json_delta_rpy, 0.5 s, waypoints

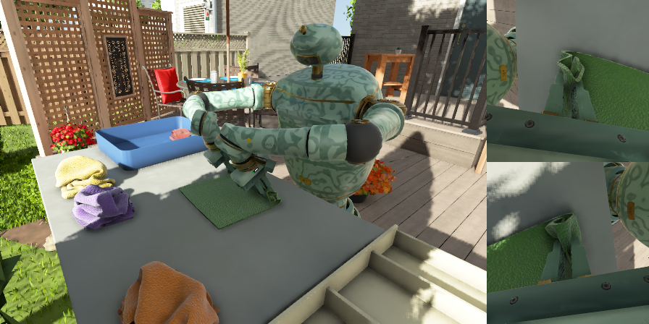R 447 -78 832, -53 4 -85, -84 9 53, 11. L 470 101 832, -52 8 -85, 85 -8 -53, 12. Base. Camera 975 620 1232, -58 -72 -39, -78 62 1

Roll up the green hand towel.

{"right": {"position": {"x": 0.2, "y": 1.0, "z": 0.1}, "rotation": {"roll": 0.0, "pitch": -0.2, "yaw": 0.0}, "grip": 0.07}, "left": {"position": {"x": 1.2, "y": 1.6, "z": 0.0}, "rotation": {"roll": -0.3, "pitch": 0.0, "yaw": 0.1}, "grip": 0.06}, "base": {"forward": 0.0, "left": -0.5, "turn_left": 0.0}}
